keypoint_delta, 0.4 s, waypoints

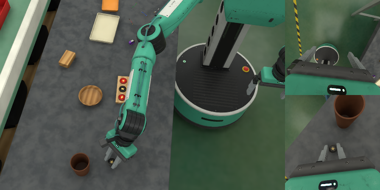R -38 1101 374, -33 89 -32, -69 1 73, 29. L 501 916 572, 0 100 0, -99 0 10, 110. Camera 1129, 6 86 51, 100 -7 0

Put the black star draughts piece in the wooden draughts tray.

R513464555495501507505501496 L500500501500499499500500499
